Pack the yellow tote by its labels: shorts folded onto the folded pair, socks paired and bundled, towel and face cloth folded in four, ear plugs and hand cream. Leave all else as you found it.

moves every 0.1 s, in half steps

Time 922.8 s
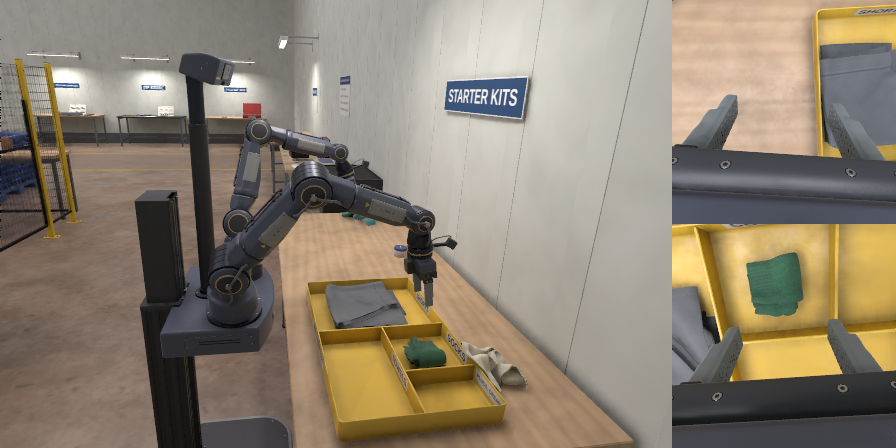C518 R563642520514599502516500401080e484557498 L524614660537593501502500400084e427542643

B500501500
B500504500
B501509500
B501514500
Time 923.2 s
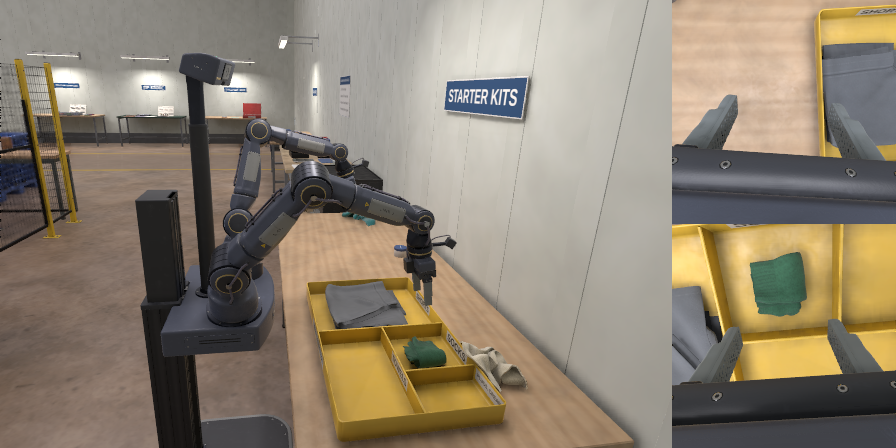C518 R563642523514599502516500401080e484557500 L523614662538593501502500400084e427542645

B501519500
B502523500
B503528500
B503532500
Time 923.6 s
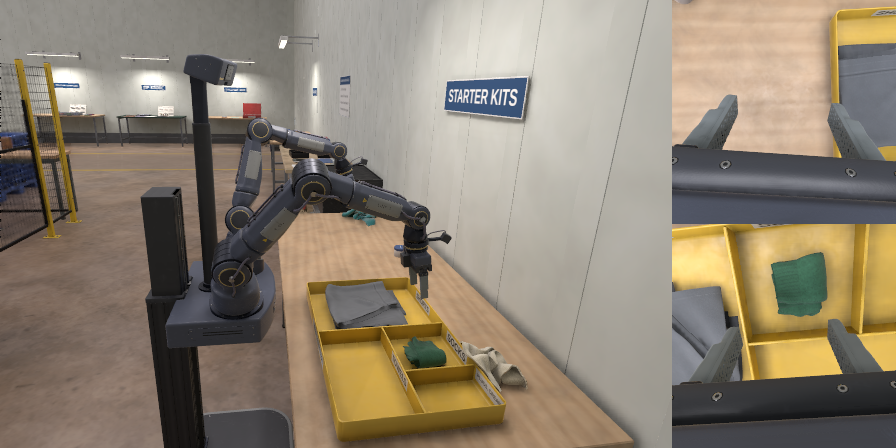C518 R562642534514599502516500401080e483557510 L523614673537593501502500400084e426542655

B503537500
B503540500
B503545500
B503548501
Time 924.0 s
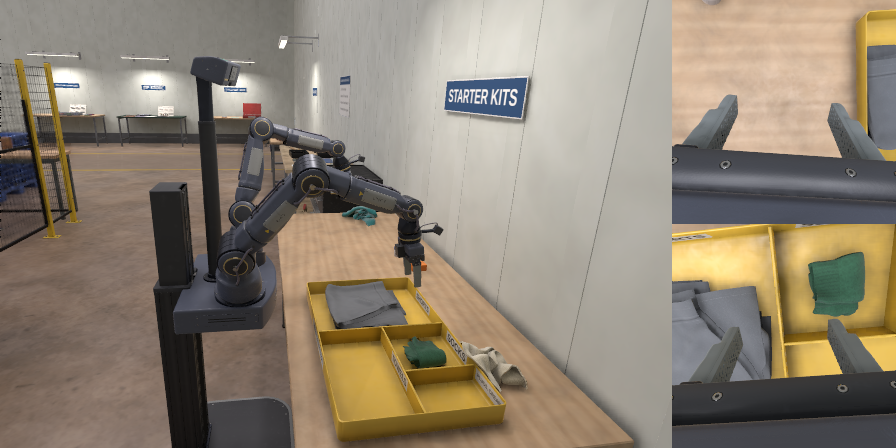C518 R561642553514599502516500401080e482557527 L521614692537593501502500400084e425542672

B504552501
B505555500
B505557500
B504560500
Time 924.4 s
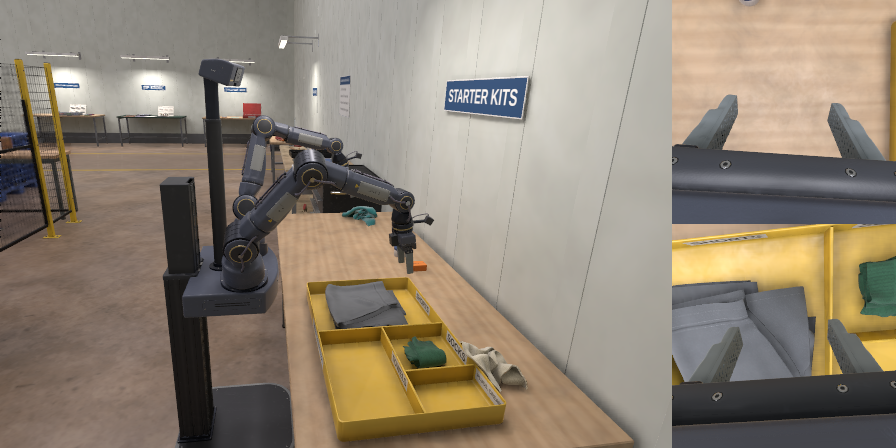C518 R559642577514599502516500401080e480557551 L519614717537593501502500400084e423542696

B505564500
B505566500
B505568500
B505570500
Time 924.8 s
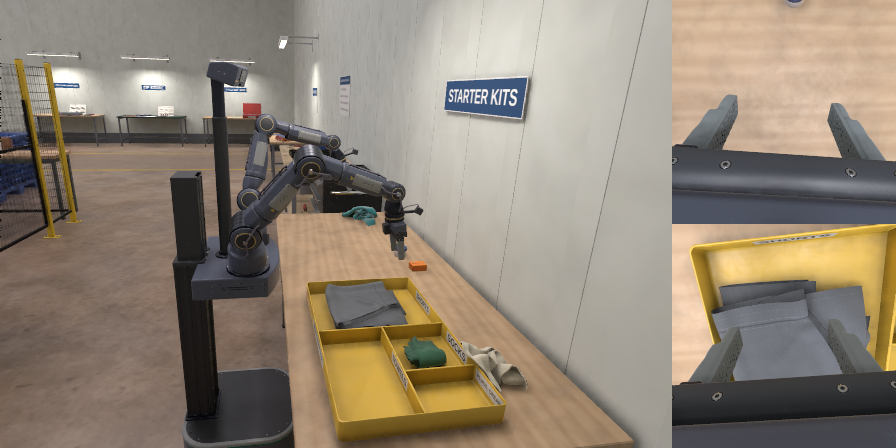C518 R557642607514599502516500401080e478557581 L517614747537593501502500400084e420542726

B506570501
B506573501
B506574500
B505574500
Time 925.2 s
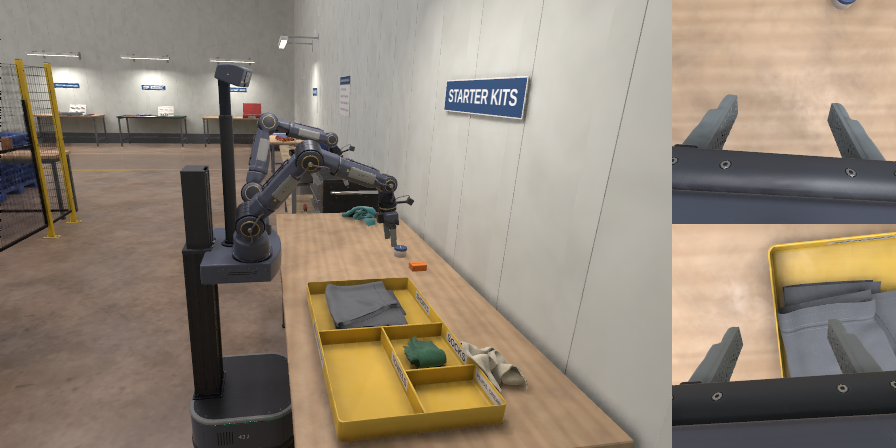C518 R554642639514599502516500401080e475557612 L514614779537593501502500400084e418542757

B506575500
B506574500
B506574500
B505573501
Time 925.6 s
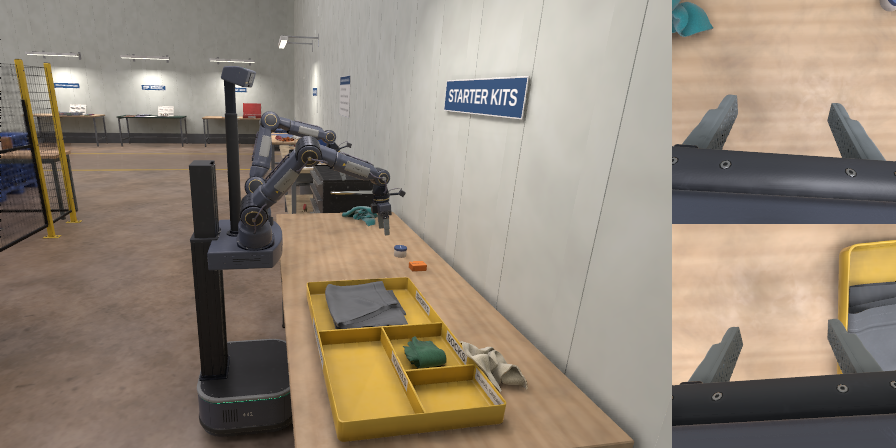C518 R552642668514599502516500401080e473557645 L512614808537593501502500400084e415542790

B505571501
B506570500
B506568500
B505566500
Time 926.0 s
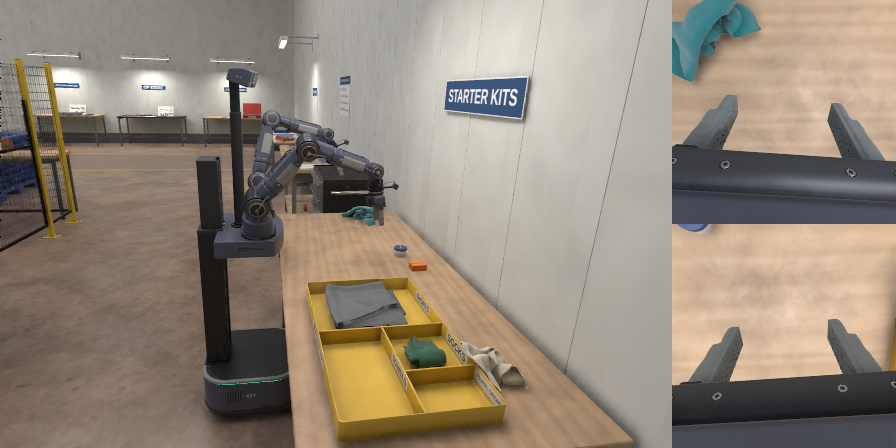C518 R549642703514599502516500401080e471557676 L509614843537593501502500400084e413542821

B505565500
B505563500
B504560500
B504554501
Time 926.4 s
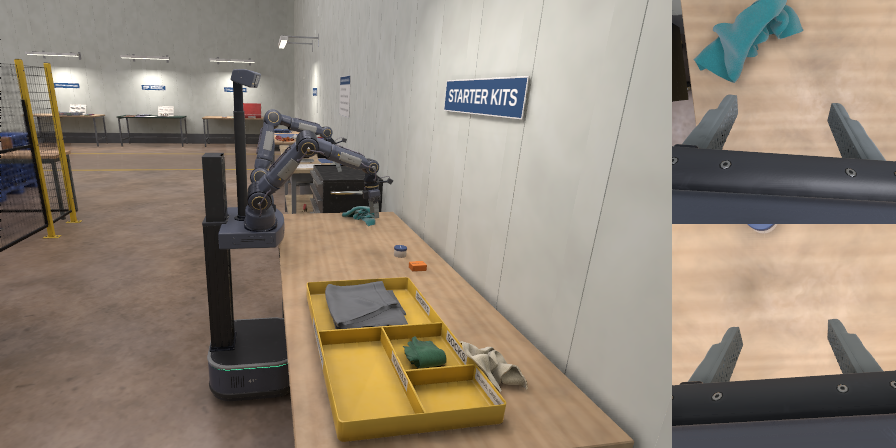C518 R547642731514599502516500401080e468557704 L507614871537593501502500400084e410542849

B504551501
B504548500
B504546500
B503543500
